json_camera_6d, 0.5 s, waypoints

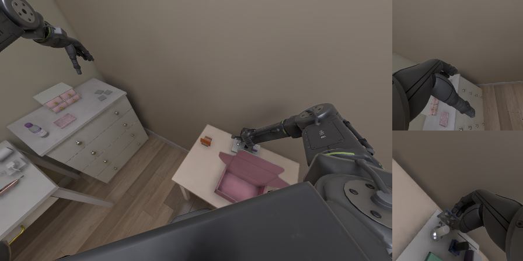R 300 44 855, 4 51 86, 34 -82 47, 14, tips 12 26 104, 20 53 105, 5 52 105, -8 34 55, -18 33 50. L -429 -255 505, 0 59 81, 4 81 -59, 81, tips 13 10 103, 18 -89 104, 3 -90 105, -11 -90 102, -24 -88 86. Base. Head -15 54. Camera 1559, 0 -59 -81
{"right": {"position": [0.300, 0.044, 0.855], "rotation": [-0.941, -0.269, 0.205, 0.335, -0.818, 0.467], "gripper": 0.014, "thumb": [0.012, 0.026, 0.104], "index": [0.020, 0.053, 0.105], "middle": [0.005, 0.052, 0.105], "ring": [-0.008, 0.034, 0.055], "little": [-0.018, 0.033, 0.050]}, "left": {"position": [-0.429, -0.255, 0.505], "rotation": [0.999, -0.035, 0.024, 0.042, 0.810, -0.585], "gripper": 0.081, "thumb": [0.013, 0.010, 0.103], "index": [0.018, -0.089, 0.104], "middle": [0.003, -0.090, 0.105], "ring": [-0.011, -0.090, 0.102], "little": [-0.024, -0.088, 0.086]}, "base": [0.000, 0.000, 0.000], "head": [-0.262, 0.942]}

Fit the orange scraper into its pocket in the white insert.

{"right": {"position": [0.209, 0.026, 0.818], "rotation": [-0.918, -0.317, 0.240, 0.396, -0.779, 0.486], "gripper": 0.014, "thumb": [0.013, 0.027, 0.104], "index": [0.020, 0.053, 0.105], "middle": [0.005, 0.052, 0.105], "ring": [-0.008, 0.033, 0.055], "little": [-0.017, 0.033, 0.049]}, "left": {"position": [-0.428, -0.255, 0.504], "rotation": [0.999, -0.035, 0.024, 0.042, 0.810, -0.585], "gripper": 0.081, "thumb": [0.013, 0.010, 0.103], "index": [0.018, -0.089, 0.104], "middle": [0.003, -0.090, 0.105], "ring": [-0.011, -0.090, 0.102], "little": [-0.024, -0.088, 0.086]}, "base": [0.000, 0.000, 0.000], "head": [-0.262, 0.942]}
